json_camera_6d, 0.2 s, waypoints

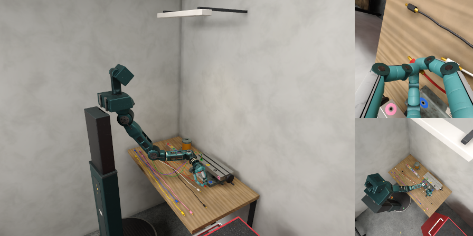R 189 467 1567, 35 91 -21, -29 32 90, 0, tips 0 1 144, 9 5 150, -10 6 150. Base. Camera 1940, 2 -93 -37
{"arm": {"position": [0.189, 0.467, 1.567], "rotation": [-0.891, 0.254, -0.376, -0.290, 0.317, 0.903], "gripper": 0.000, "thumb": [0.000, 0.001, 0.144], "index": [0.009, 0.005, 0.150], "middle": [-0.010, 0.006, 0.150]}, "base": [0.000, 0.000, 0.000]}

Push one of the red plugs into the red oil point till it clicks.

{"arm": {"position": [0.189, 0.451, 1.584], "rotation": [-0.929, 0.279, -0.241, -0.211, 0.135, 0.968], "gripper": 0.041, "thumb": [0.000, 0.020, 0.127], "index": [-0.030, -0.017, 0.108], "middle": [0.028, -0.016, 0.109]}, "base": [0.000, 0.000, 0.000]}
